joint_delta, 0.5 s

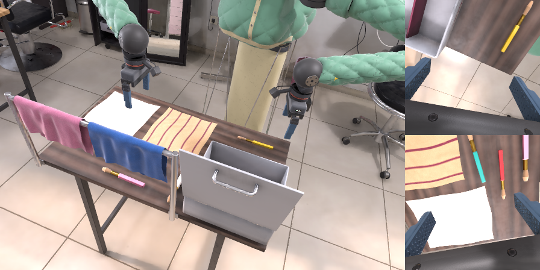R joints 91 32 -102 101 89 -79 -37, 764 -46 1023, 0 0 -100, 96 28 0, 110. L joints 76 84 -91 134 79 -80 -10, 504 415 1002, -2 -2 -100, -88 -48 2, 110. Torso joints 780. Camera 1330 587 1653, -62 -38 -69, -60 80 10

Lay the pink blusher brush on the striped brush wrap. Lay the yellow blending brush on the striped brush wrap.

R499500500500499501501500 L579474386527463523469500 T501
